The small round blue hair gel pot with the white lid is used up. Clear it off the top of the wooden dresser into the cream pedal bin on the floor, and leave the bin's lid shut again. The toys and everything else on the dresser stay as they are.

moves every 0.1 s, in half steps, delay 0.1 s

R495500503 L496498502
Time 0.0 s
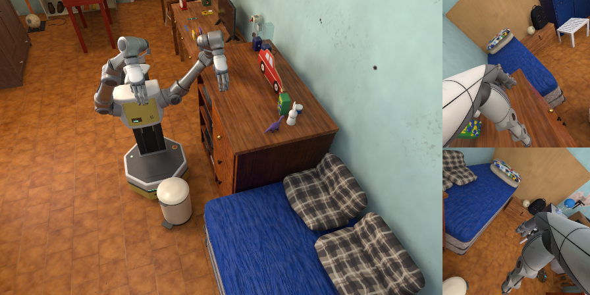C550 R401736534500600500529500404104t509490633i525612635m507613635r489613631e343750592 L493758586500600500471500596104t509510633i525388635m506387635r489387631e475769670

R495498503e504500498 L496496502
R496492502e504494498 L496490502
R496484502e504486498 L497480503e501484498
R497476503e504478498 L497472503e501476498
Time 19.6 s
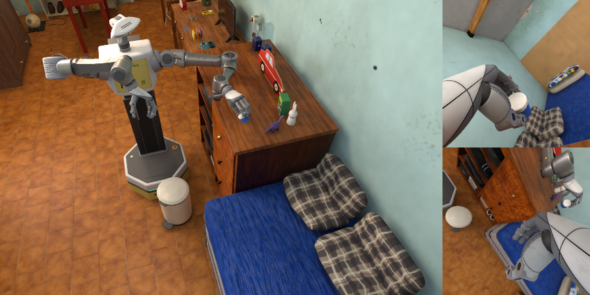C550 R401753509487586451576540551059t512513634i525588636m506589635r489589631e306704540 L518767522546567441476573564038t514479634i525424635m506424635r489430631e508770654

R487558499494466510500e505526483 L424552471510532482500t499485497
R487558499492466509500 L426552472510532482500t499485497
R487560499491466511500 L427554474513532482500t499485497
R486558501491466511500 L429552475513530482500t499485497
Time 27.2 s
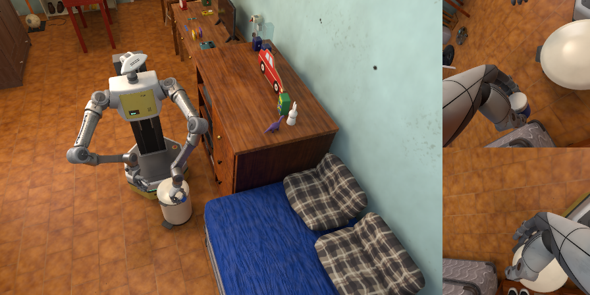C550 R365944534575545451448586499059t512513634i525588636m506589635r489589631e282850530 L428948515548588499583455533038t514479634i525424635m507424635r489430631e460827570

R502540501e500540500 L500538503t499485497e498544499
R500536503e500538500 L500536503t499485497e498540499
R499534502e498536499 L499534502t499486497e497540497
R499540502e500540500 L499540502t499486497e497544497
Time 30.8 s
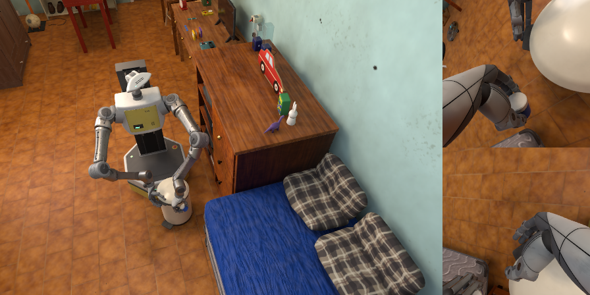C550 R388978527581544461446582479059t512513634i525588636m506589635r489590631e303881528 L428978515548588499583455533038t514479634i525424635m507424635r489430631e461858570

R517406523499486507500 Lt500485497
R521406537499484507500 Lt500485497
R525410551498484509500r500498500 Lt500486497
R528416562498484509500 Lt500486497
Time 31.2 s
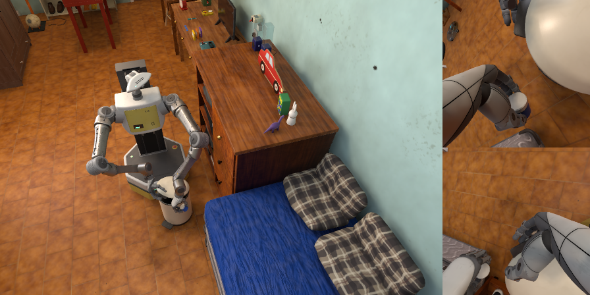C550 R392956536582549471444577471060t512513634i525588636m507589635r489591631e309863524 L428978515548588499583455533038t514479634i525424635m507424635r489430631e461858570

R531422567501484508500 Lt500485497
R535430576501484508500 Lt500485497
R536436580501484508500r499497500 Lt500485498
R537446585499484510500 Lt500485498
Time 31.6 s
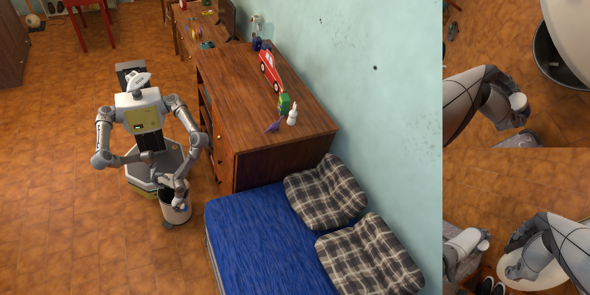C550 R399943550582554479443574465060t512513634i525588636m506589635r489590631e322849526 L428978515548588499583455533038t514479634i525424635m507424635r489430631e461858570

R538454587499484510500r499497500 Lt500485497
R541464592499484510500 Lt500485497i498509498
R540474594501486508500r500497499 Lt500485497
R536482590499492507500e583496541 Lt500486497
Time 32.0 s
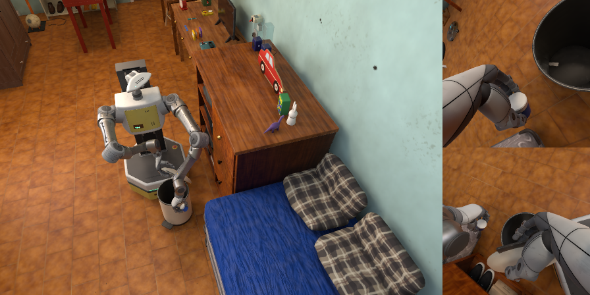C550 R407936569579559488442569458060t512513634i525588636m506589635r488588631e341841533 L428978515548588499583455533038t514479634i525424635m507424635r489430631e461858570

R532488584497496503500e578506542 Lt500486497
R526492568496500502500e565512538 Lt500485497
R519494548r499500500e546508530 L499498502t500485497
R512494526r499501501e521502513 Lt500485497
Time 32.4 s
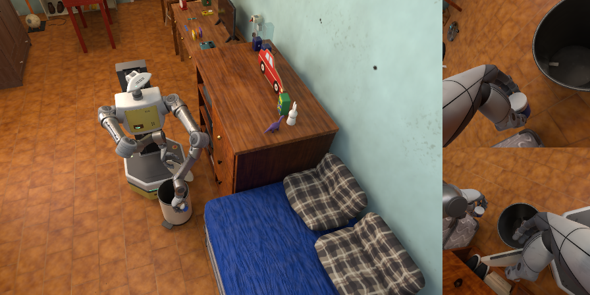C550 R413934584578561487440567456060t512513634i525588636m506589635r489587631e355842541 L428978515548588499583456533038t514479634i525424635m507424635r489430631e461858570

Rr500501501 Lt500485497
Rr501501500 Lt500485497
Rr501501500 Lt500485497
Rr500501500 Lt500485497
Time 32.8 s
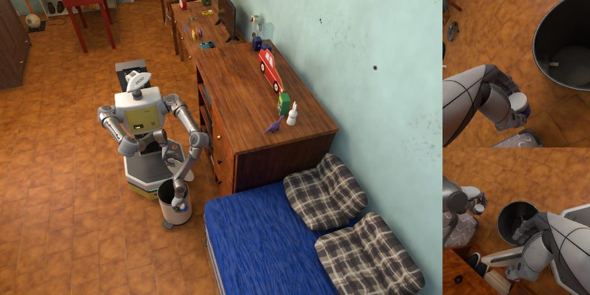C550 R414934585578561488441567456060t512513634i525588636m506589635r489589631e356842542 L428978515548588499583455533038t514479634i525424635m507424635r489430631e461858570

Lt500485497
Lt500485497
R497500500 Lt500485497
Lt500485497
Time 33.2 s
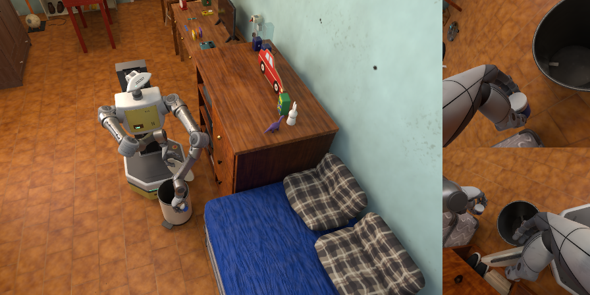C550 R414934585578561488441567456060t512513634i525588636m506589635r489589631e356842542 L428978515548588499583456533038t514479634i525424635m507424635r489430631e461858570

Lt500485497
Lt500485497
Lt500485497
L495500509t500485497
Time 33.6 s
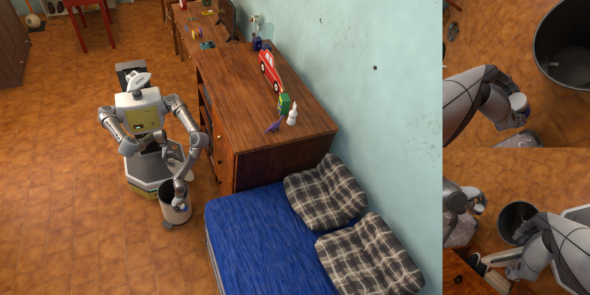C550 R413934585578561488441567456060t512513634i525588636m506589635r489589631e356842542 L428978515548588498583455533038t514479634i525424635m507424635r489430631e461858570

L487504523504504501500t500485497
L480506541509510505500t500485497
L470508559515516508500t500485497e488490492
L461508575520518507500t500485497e488494492
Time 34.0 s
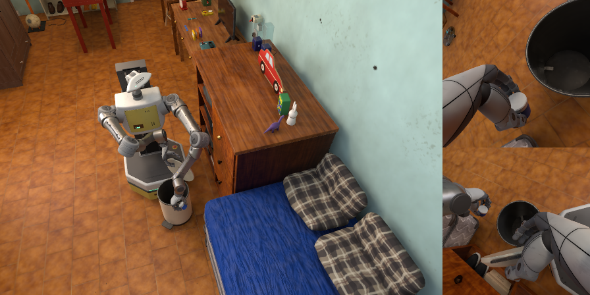C550 R414934585578561488441567456060t512513634i525588636m506589635r489589631e356842542 L424980523545589501587456525038t514479634i525424635m507424635r489430631e460857570

L456506584523520507500t500485497e488500492
L456514586524522506500t500485497e485510492
L460530582524522503500t500485497e474524488
L465552573523520499500t500485497e470550489
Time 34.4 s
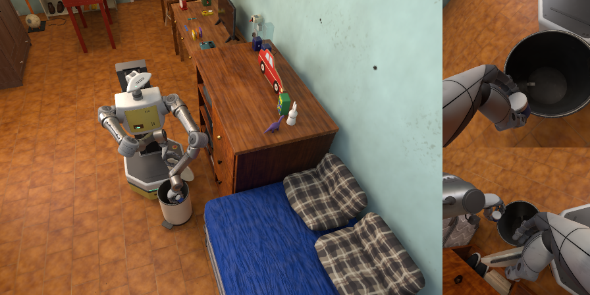C550 R414934585578561488441567456060t512513634i525588636m506589635r489589631e356842542 L416984541542590509590458503038t514479634i525424635m507424635r489430631e457858569

L477572560520516496500t500486497e467572492
L486584546515512495500t500486497e467582498
L491586535512508495500t500485497e468586504
L495584527510506495500t500485497e466582508
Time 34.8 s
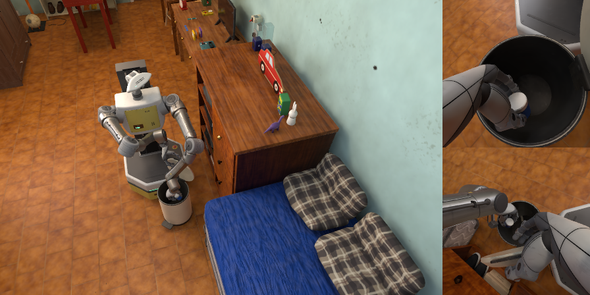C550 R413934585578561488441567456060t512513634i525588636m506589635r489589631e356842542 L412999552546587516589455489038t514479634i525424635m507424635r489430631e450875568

L496576523507506495500t500485497i500509498e467576511
L498570520504506495500t500485497e471572515
L498568517504504495500t500485497e469570518
L500562516504504495500t500485497e469566518
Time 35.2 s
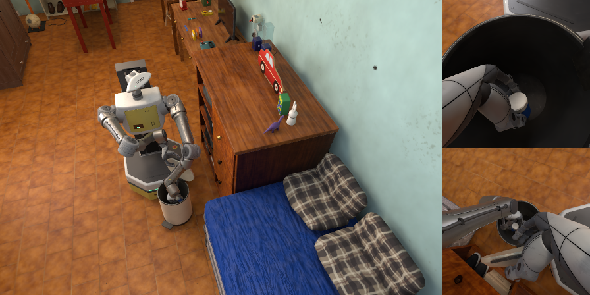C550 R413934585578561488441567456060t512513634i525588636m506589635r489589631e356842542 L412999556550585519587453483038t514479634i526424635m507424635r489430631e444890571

L498550511503504497500t500485497e473554516
L499532507t500485497
L499514504t500485497
Lt500485497
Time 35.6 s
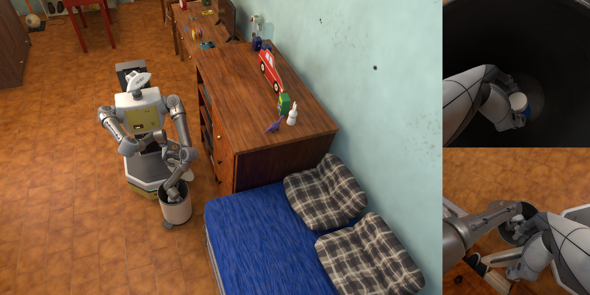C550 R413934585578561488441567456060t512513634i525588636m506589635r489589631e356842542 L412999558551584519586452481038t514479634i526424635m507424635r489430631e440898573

Lt500485497
Lt500485497
Lt500485497
L500498500501500498500t500485497
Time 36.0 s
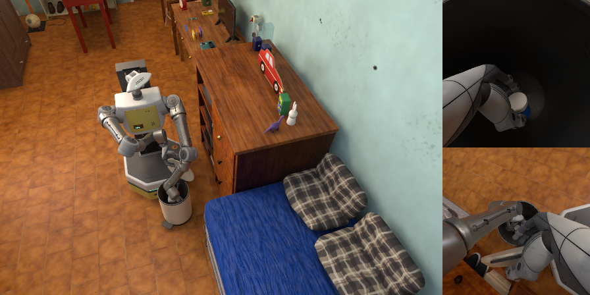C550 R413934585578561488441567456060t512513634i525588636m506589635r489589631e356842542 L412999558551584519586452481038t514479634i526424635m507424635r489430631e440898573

Lt500485497
L498496499t500485497
Lt500485497
Lt500485497
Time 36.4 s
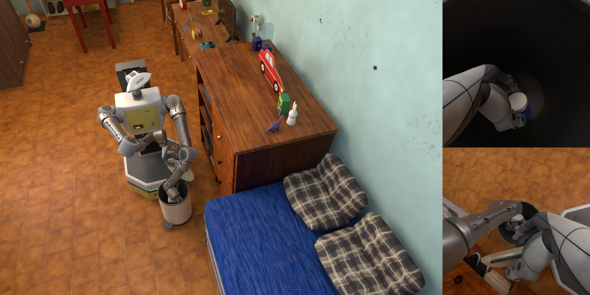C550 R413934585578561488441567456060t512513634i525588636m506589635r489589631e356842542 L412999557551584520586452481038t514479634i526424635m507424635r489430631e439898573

Lt500485497
Lt500488498i499507498m500504499
Lt500495499i499503499m500502499
Lt500501500i500499500m500499500
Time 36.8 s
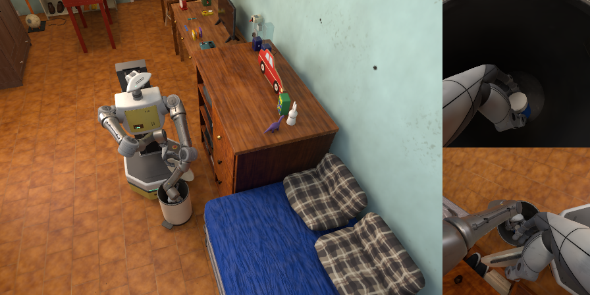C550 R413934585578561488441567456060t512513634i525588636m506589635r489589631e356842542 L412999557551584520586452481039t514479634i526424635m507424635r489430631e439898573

L499496502r500499500
L499494502i500499500m500499500r500498500
L500480497497500500500t500501500i500499500m500499500r500498500
L501462493496498502500t500502500i500498500m500498500r500497500
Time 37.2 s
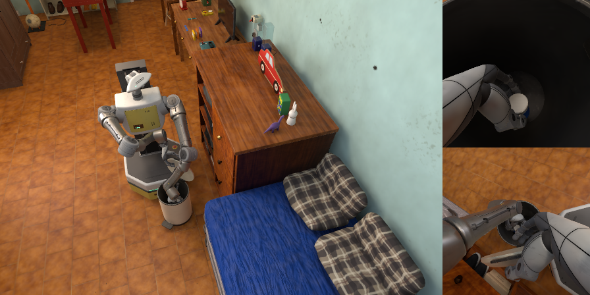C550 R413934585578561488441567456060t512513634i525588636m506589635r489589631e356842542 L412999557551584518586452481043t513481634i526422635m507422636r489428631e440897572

L502436486495496503500t499505500i500493500m500493500r500493500
L500416482493494505500t499507500i500491500m500489500r500487500e534422479
L500402476492494506500t499509500i499489500m500489500r500486500e536410481
L502396473492492506500t498509500i499489500m500490500r500485500e540408487
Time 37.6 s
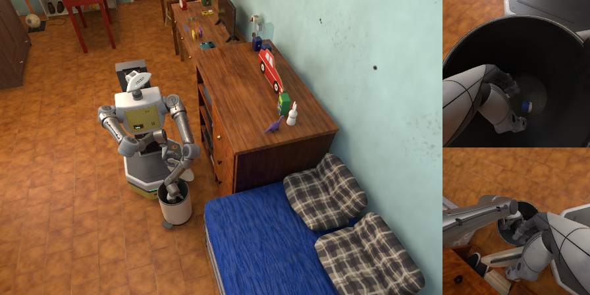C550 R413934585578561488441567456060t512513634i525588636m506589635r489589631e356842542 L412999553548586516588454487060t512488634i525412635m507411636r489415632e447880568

L506396468489490506500t499507500i500492500m500493500r500488500e542410494
L507400461488488505500t499503500e537414500
L516410448483486504500i500498500e533426505
L525428432480482501500e527440508
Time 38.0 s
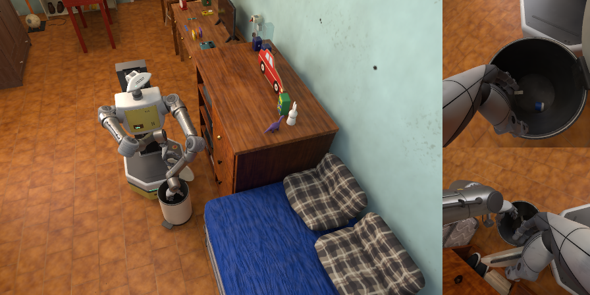C550 R413934585578561488441567456060t512513634i525588636m506589635r489589631e356842542 L414987544543590510590457499074t511494634i525404635m507404636r489403632e456861568

L536454420477478499500e522466509
L543474412477476496500e513490506
L543486415477476493500e505498504
L540488421478480491500
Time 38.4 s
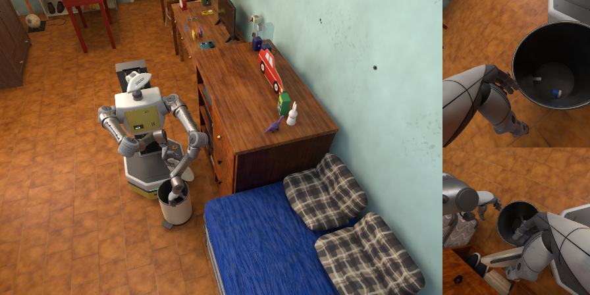C550 R414934585578561488441567456060t512513634i525588636m506589635r489589631e356842542 L424980523545589502587456524074t511494634i525404635m507404636r489403632e459856569

L531490437483484493500
L523490456487488494500
L513492477
L504496493496500499500
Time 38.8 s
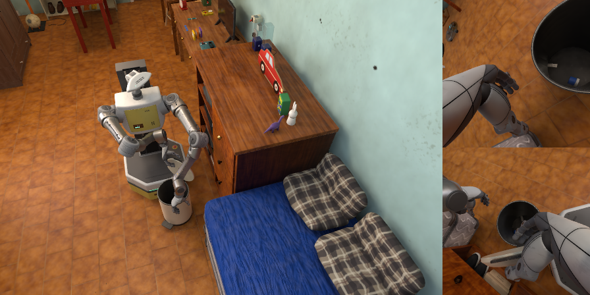C550 R414934585578561488441567456060t512513634i525588636m506589635r489589631e356842542 L428978515548588499583455534074t511494634i525404635m507404636r489403632e459857570

hold
hold
hold
hold
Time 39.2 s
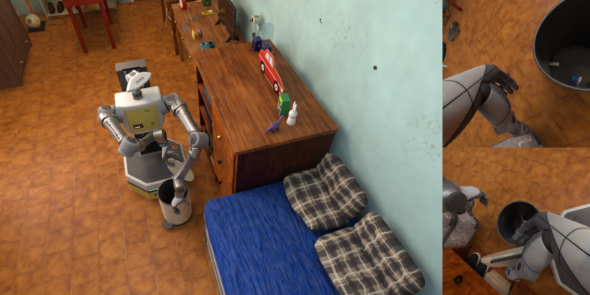C550 R413934585578561488441567456060t512513634i525588636m506589635r489589631e356842542 L428978515548588498583456534074t511494634i525404635m507404636r489403632e460857570

hold
L497500503
hold
hold
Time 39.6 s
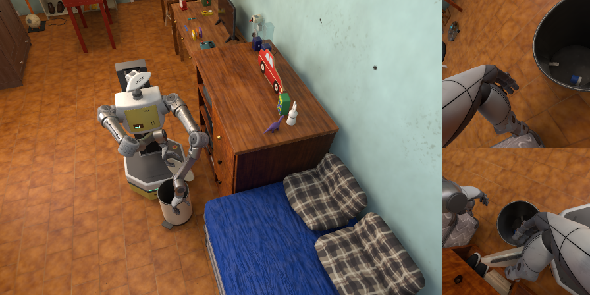C550 R413934585578561488441567456060t512513634i525588636m506589635r489589631e356842542 L428979515548588498583456533074t511494634i525404635m507404636r489403632e460857570

hold
R489502482
R479504460501500498500
R470506437504500498500
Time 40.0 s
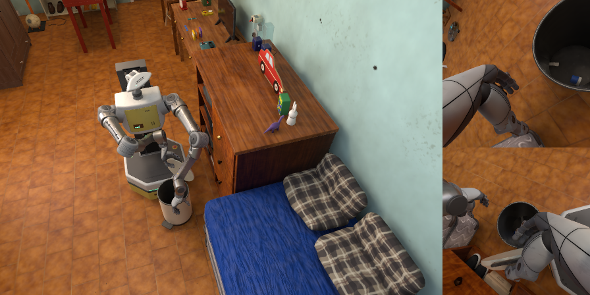C550 R412935580579561488441568456060t512513634i525588636m506589635r489589631e352842539 L428979515548588498583456533074t511494634i525404635m507404636r489403632e460857570

R464508420505502497500
R460514409504506493500e398512450
R459522408501512490500
R459532411501516490500
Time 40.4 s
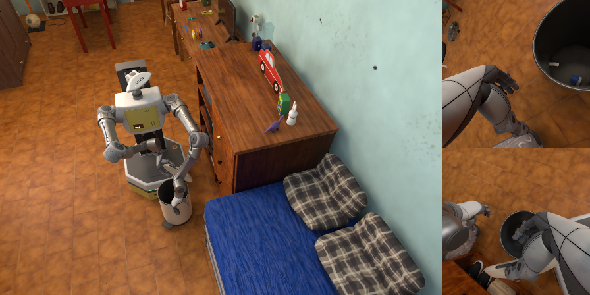C550 R403939559581557484442572462060t512513634i525588636m506589635r489589631e333843529 L428979515548588498583456533074t511494634i525404635m507404636r489403632e460857570

R459542413501518490500 L499496502
R461552418501518490500
R464560423501516490500
R466568430499516492500
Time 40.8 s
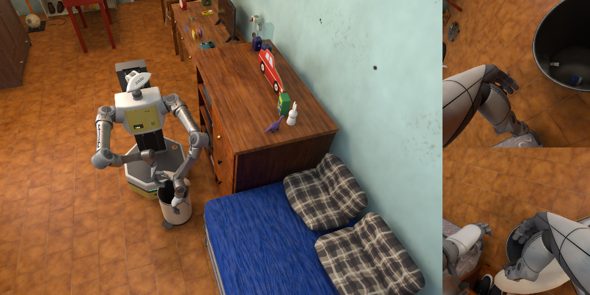C550 R396949543582552476443576469060t512513634i525588636m506589635r489589631e316853525 L428978515548588498583456533074t511494634i525404635m507404636r489403632e460857570

R469576435499516492500
R474582442501516490500
R475586449501516490500
R479584466499516492500
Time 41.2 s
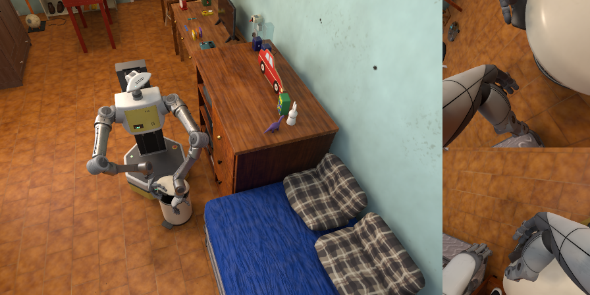C550 R390966530582546466445580476060t512513634i525588636m506589635r489589631e306869525 L428978515548588498583456533074t511494634i525404635m507404636r489403632e460857570

R485578481501514493500
R491564492501510496500
R495550496500508497500
R497540500500506497500
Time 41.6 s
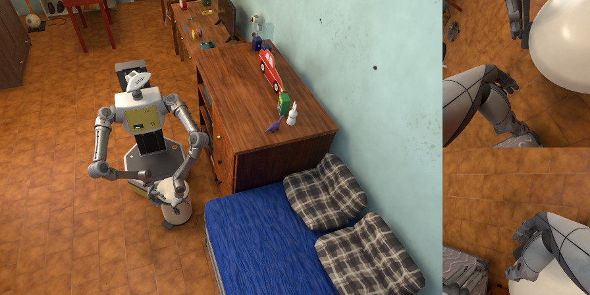C550 R387981526581543460446582480060t512513634i525588636m506589635r488590631e303883529 L428978515548588498583456533074t511494634i525404635m507404636r489403632e460857570

R499538502500506497500
R497536503500504497500 L499498502
R493532505501504498500
R481516510
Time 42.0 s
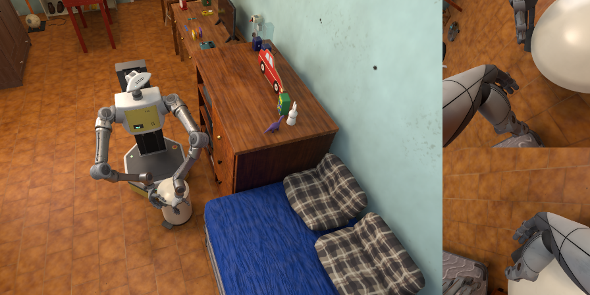C550 R386990527580542457447583483060t512513634i525588636m506589635r488589631e302891531 L428978515548588498583456533074t511494634i525404635m507404636r489403632e460857570

R468502515
R459496517
R453492517501502498500
R445478521504506498500
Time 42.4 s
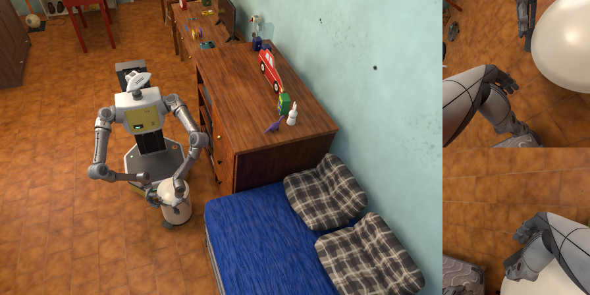C550 R378989530580542457447583483060t512513634i525588636m506589635r488589631e296891532 L428978515548588498583456533074t511494634i525404635m507404636r489403632e460857570

R439460521507508498500
R444440518511512496500
R454426516514516496500
R460420513511514496500
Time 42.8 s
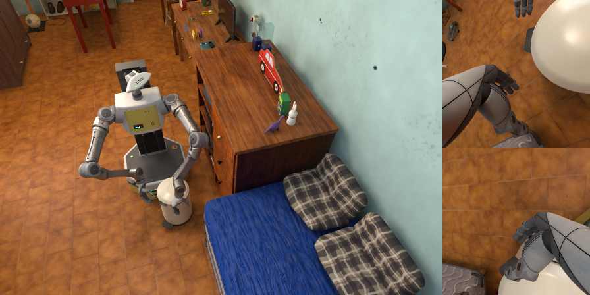C550 R366978534577544453448585495060t512513634i525588636m506589635r488589631e284882530 L428978515548588498583456533074t511494634i525404635m507404636r489403632e460857570

R464420508
R471436506501502498500
R481456507
R492476503
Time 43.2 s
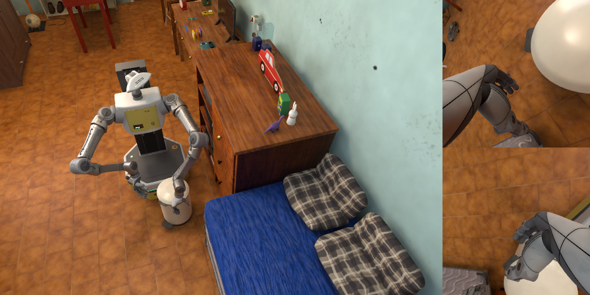C550 R360964535576544452449586499060t512513634i525588636m506589635r488589631e276872528 L428978515548588498583456533074t511494634i525404635m507404636r489403632e460857570

hold
R500498500
hold
hold
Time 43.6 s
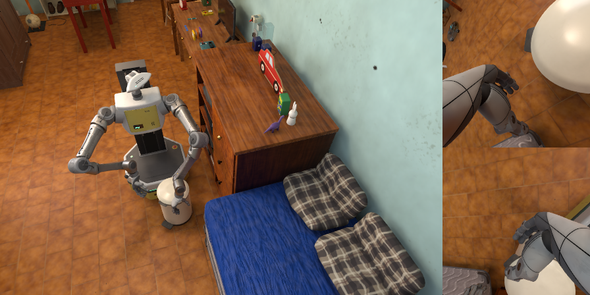C550 R359963535576544452449586499060t512513634i525588636m506589635r488589631e275871529 L428978515548588498583456533074t511494634i525404635m507404636r489403632e460857570

hold
hold
hold
hold
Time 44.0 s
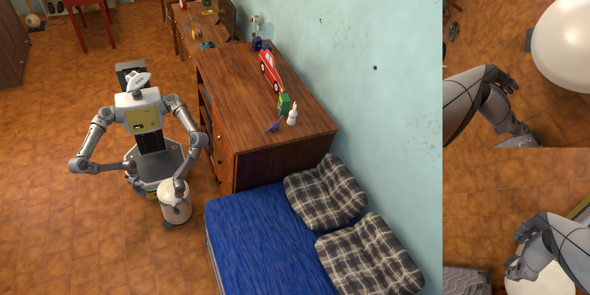C550 R359963535576544452449586499060t512513634i525588636m506589635r488589631e275871529 L428978515548588498583456533074t511494634i525404635m507404636r489403632e460857570

hold
hold
hold
hold
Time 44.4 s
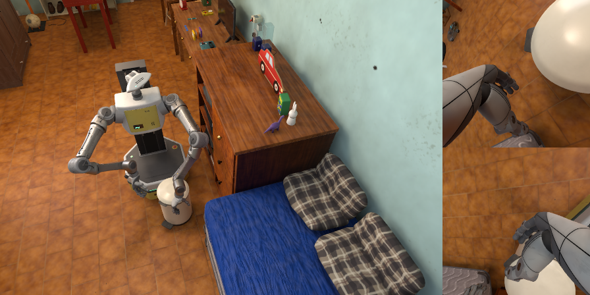C550 R359963535576544452449586499060t512513634i525588636m506589635r488589631e275871529 L428978515548588498583456533074t511494634i525404635m507404636r489403632e460857570

hold
hold
hold
hold
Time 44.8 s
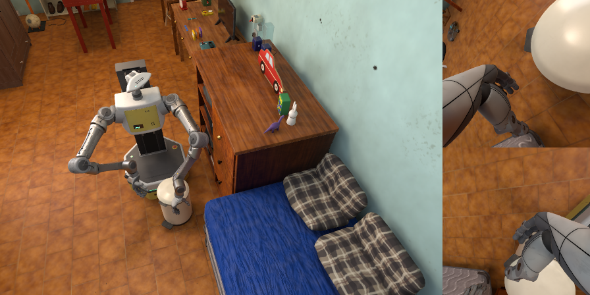C550 R359963535576544452449586499060t512513634i525588636m506589635r488589631e275871529 L428978515548588498583456533074t511494634i525404635m507404636r489403632e460857570

done
